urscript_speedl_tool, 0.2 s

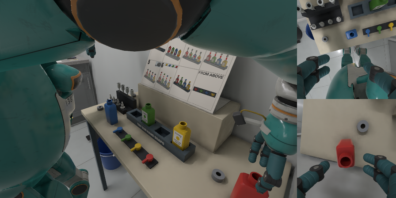R 252 284 205, -1 100 -1, 53 1 85, 60, tips 0 -39 146, 12 38 147, -12 38 147. L -239 78 599, 0 100 0, 39 0 -92, 60, tips 0 39 145, 12 -38 146, -12 -38 146. Base. Camera 427, 0 44 90, 100 0 0

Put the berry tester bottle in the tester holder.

speedl(in_tool([-0.002, -0.004, 0.031, 0.00, 0.00, 0.00]), a=5) # right
rq_move(134) # right
set_thumb([0.000, 0.000, 0.000]) # right
set_index([0.000, 0.000, 0.000]) # right
set_middle([0.000, 0.000, 0.000]) # right
speedl(in_tool([0.000, 0.000, 0.000, 0.00, 0.00, 0.00]), a=5) # left
rq_move(134) # left
set_thumb([0.000, 0.000, 0.000]) # left
set_index([0.000, 0.000, 0.000]) # left
set_middle([0.000, 0.000, 0.000]) # left
set_base([0.000, 0.000, 0.00])
